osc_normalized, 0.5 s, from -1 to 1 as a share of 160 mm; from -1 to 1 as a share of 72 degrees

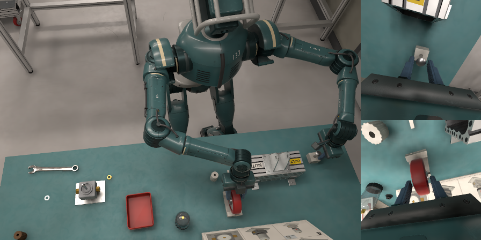R 574 -53 88, 34 -5 -94, 16 99 0, 46. L 489 354 76, 1 0 -100, -99 14 -1, 33. Base. Camera 778 -345 1204, -45 14 -88, 25 97 2

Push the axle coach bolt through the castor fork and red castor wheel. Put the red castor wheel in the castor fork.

[0.000, 0.001, -0.002, 0.000, 0.000, 0.000, 1.00, -0.001, 0.000, -0.002, 0.000, 0.000, 0.000, 1.00, 0.000, 0.000, 0.000]
